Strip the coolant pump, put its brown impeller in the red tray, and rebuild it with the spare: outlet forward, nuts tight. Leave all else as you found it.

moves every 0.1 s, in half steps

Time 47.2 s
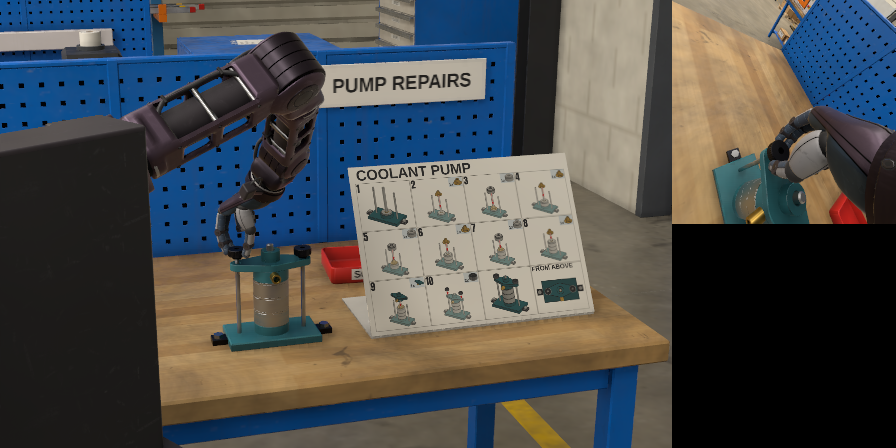C518 R458638654500600500423500564022t511522604i520557605m505557605r491536547l482535543e481554588

R502470495502506499500e501486486
R505476493502512499500t502516496i498490498m500492497
R510482490500516500500t501512497i499493498m500495498
R514488488500520500500t501513497
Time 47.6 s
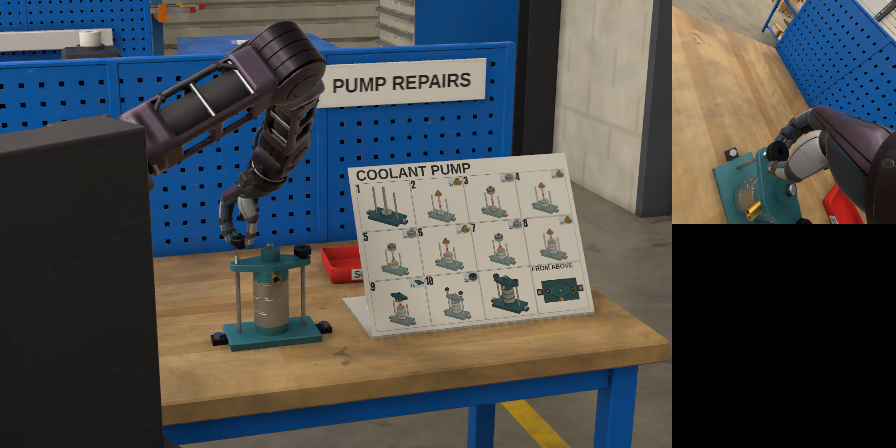C518 R459633652500600501427500569023t512520605i520556605m506555605r491536547l482535543e481551584

R517490482500526500500
R524490476500534500500t501514496m499494498
R526490473500536500500
R524492473500536500500t501516496i499492498m500493498
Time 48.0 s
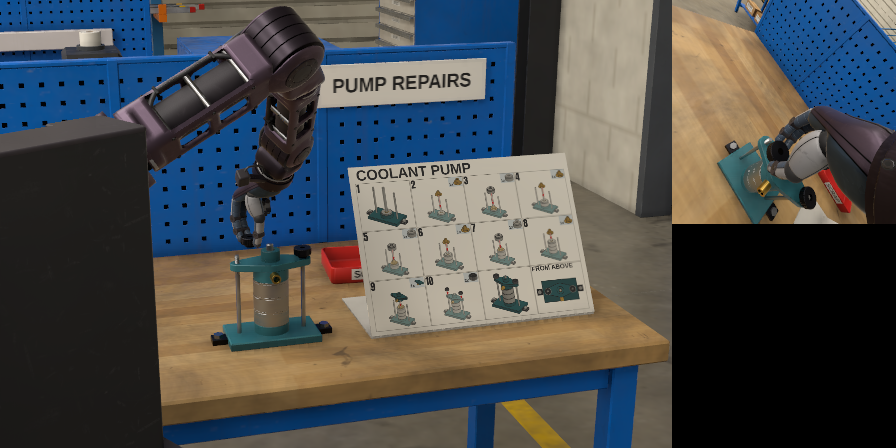C518 R464631648500600501444500583023t512520604i520556605m505556605r491536547l482535543e481545579

R524492476500536500500t501519494i498489497m500491496
R521494480500536500500t502521494i498488497m500490496
R519498481499538498500
R517502480499538498500t502521493
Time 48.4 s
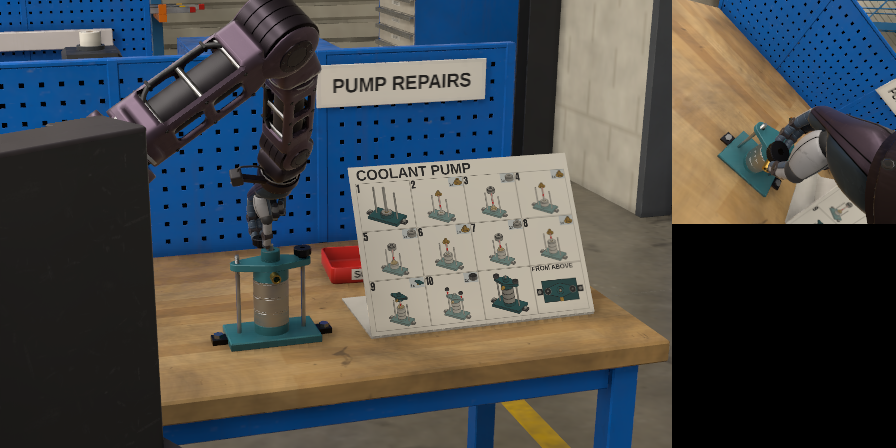C518 R469630644500600501468500595022t512521604i520556605m505555605r491536547l482535543e479540575

R517506480500538500500t502520494i499490497m500492497
R517510482500538500500t502518495i499491497m500493497
R517516484500538500500t501516496
R515520485500538500500t501514497i499493498m499494498
